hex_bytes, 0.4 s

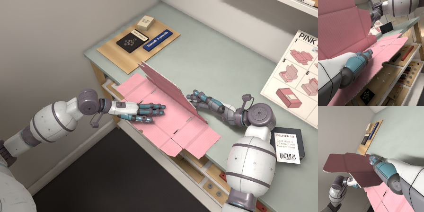R 57 854 528, -95 16 -25, -16 44 88, 33, tips 72 128 91, 38 177 119, 4 185 131. L -161 1026 608, 31 95 -7, -93 29 -24, 36, tips 72 -128 92, 38 -178 119, 6 -190 125. Base. Camera 1780, -6 82 56, 100 7 0

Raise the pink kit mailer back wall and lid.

9A18296D7810ACF920B5980080080080080080081982F7D0800800800800800800D38800800800800800800800800800800800800
